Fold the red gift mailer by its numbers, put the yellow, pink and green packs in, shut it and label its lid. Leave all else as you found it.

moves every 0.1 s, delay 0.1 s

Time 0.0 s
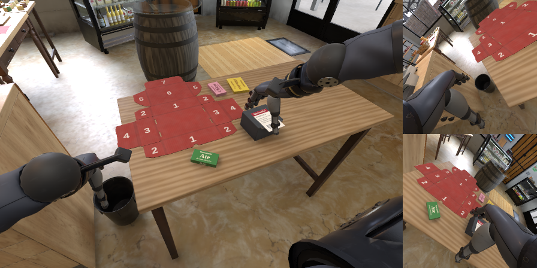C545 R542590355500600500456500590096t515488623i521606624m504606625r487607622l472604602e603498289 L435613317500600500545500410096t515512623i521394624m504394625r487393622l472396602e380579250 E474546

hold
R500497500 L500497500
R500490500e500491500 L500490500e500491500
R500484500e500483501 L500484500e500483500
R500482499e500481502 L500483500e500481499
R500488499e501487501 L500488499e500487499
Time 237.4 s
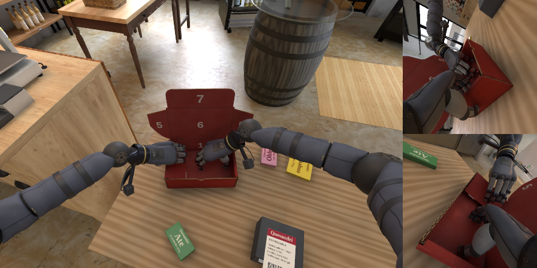C551 R511666342499600501400499495072t516502624i521589625m504589625r487590622l473591608e593594298 L474658344515588545401517499042t515483624i521424625m504428625r488429622l472410609e390605270 E500552

L497506505502500504500t500495499i499506499
L496505505502499502500m500503500r500503500
L496505505502499499500t501495500m500503500r500503500
L495504505502500496500m500503500
L495503504502500495500t500496500i500504500m500504500r500502500
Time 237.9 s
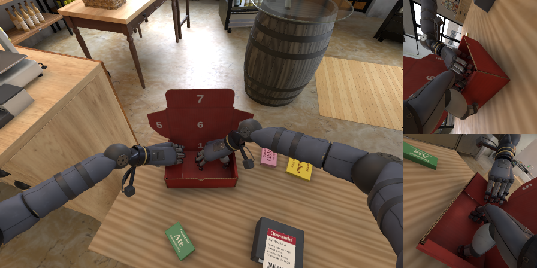C551 R511666342499600501400499495072t516502624i521589625m504589625r487590622l473591608e593594298 L473659346514586549401517499033t515477624i521428625m504431625r488434622l472410609e389605269 E500552

L496503504501500495500t500495499i500505500m500505499r500502500
L496503503501499495500t500494499i500506500m500506499r500502500
L496502503501499496500t500493498i500506499m500506498r500503500
L497501503500500496500t500493499i500506499m500506499r500503499
L498501503500500496500t501493499i500506499m500507499r500504498
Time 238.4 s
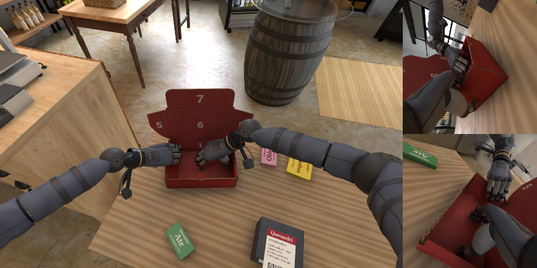C551 R511666342499600501400499495072t516502624i521589625m504589625r487590622l473591608e593594298 L472660346521584550403525499023t515472623i521433625m504435625r488436622l472410609e388606266 E500552

L499501503500500497500t501492498i500505499r500505498
L499501503500500498500t501491498i500505499m500507498r500504499
Lt501489497i500506499r500503499
Lt501488497m500507497
Lt501487496i500507498m500508497r500504499l500501500
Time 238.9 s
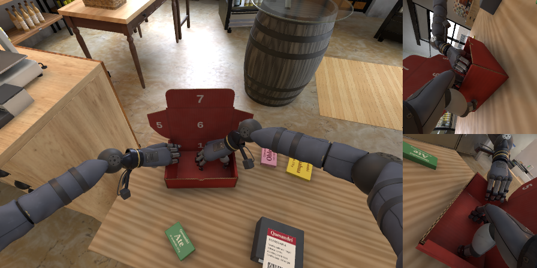C551 R511666342499600501400499495072t516502624i521589625m504589625r487590622l473591608e593594298 L471660346523583551404527499019t516470623i521436625m504436626r488437621l472410609e388606265 E500552

L500502502499499501500t501489497i500505498m500506498r500503499
L503504501495500505500t500497499i500502499m500502499r500501500l500499500
L506508500492502509500t500501500i500498500m500499500r500499500l501500500
L508511498490502512500t500502500i500497500m500497500r500497500l500498499e507495521
L508512498490502512500t501502500i500496500m500496500r500496500
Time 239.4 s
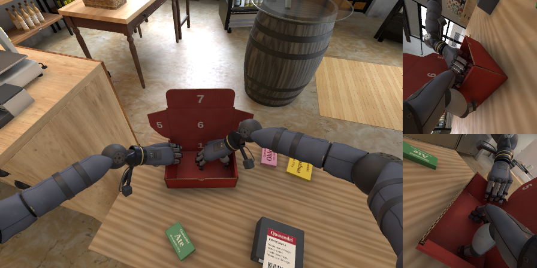C551 R511666342499600501400499495072t516502624i521589625m504589625r487590622l473591608e593594298 L473662345514589543401516499025t514474623i521434624m504435626r488436621l473410609e390604271 E500552

L506508500494501507500i500498500l500501500
hold
Lt502495499l500504501
L501502501499500500500t503494499l500505501
hold
